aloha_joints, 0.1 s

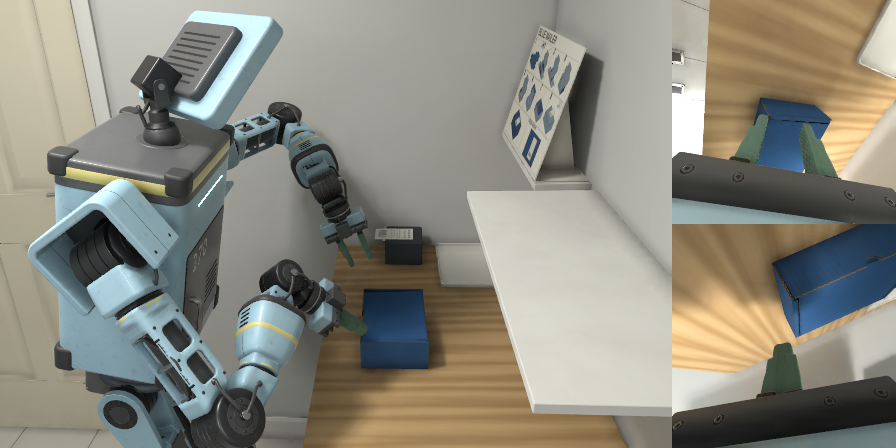R joints 45 19 -68 126 -3 -92 76, 409 -12 133, 73 19 -65, -4 97 23, 0. L joints 111 68 -118 134 56 -63 -11, 391 283 150, 39 -5 -92, 92 9 38, 40. Torso joints 501. Base. Camera 486 -1110 865, -10 91 -41, 100 9 -4
[1.938, 1.194, -2.064, 2.342, 0.985, -1.098, -0.185, 0.36, 0.790, 0.339, -1.184, 2.191, -0.044, -1.605, 1.334, 0.00, 0.501, 0.000, 0.000, 0.000]

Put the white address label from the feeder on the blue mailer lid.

[1.934, 1.360, -2.108, 2.411, 0.748, -1.095, -0.185, 0.32, 0.836, 0.334, -1.068, 2.110, 0.215, -1.544, 1.283, 0.00, 0.501, 0.000, 0.000, 0.000]
